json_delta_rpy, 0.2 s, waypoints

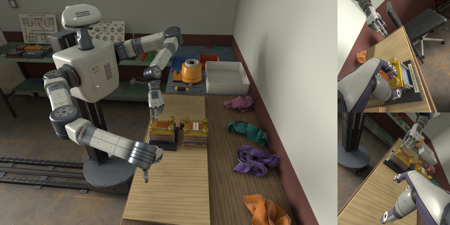R 628 -298 142, 0 1 -100, -41 91 1, 96, tips 15 -10 123, 24 103 125, 6 105 125, -10 40 66, -21 39 60. L 461 -12 133, 2 -1 -100, -63 77 -2, 34, tips 15 -23 124, 24 -71 126, 6 -71 125, -10 -41 66, -21 -39 59. Base. Camera 963 -698 807, -41 68 -61, 86 50 -2

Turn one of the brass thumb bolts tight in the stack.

{"right": {"position": {"x": -0.1, "y": -0.3, "z": 0.4}, "thumb": {"thumb_x": 0.1, "thumb_y": 0.0, "thumb_z": 0.0}, "index": {"index_x": 0.0, "index_y": 1.6, "index_z": 0.0}, "middle": {"middle_x": -0.2, "middle_y": -0.3, "middle_z": 0.0}, "ring": {"ring_x": 0.0, "ring_y": 0.1, "ring_z": -0.2}, "little": {"little_x": 0.2, "little_y": -0.1, "little_z": 0.0}}, "left": {"position": {"x": 1.4, "y": -1.1, "z": 0.5}, "rotation": {"roll": -1.0, "pitch": 0.6, "yaw": 48.9}, "grip": 0.36, "thumb": {"thumb_x": 0.7, "thumb_y": 0.8, "thumb_z": 0.0}, "index": {"index_x": 0.0, "index_y": -0.7, "index_z": -0.5}, "middle": {"middle_x": 0.0, "middle_y": -0.7, "middle_z": -0.4}, "little": {"little_x": 0.4, "little_y": -0.1, "little_z": -0.2}}}
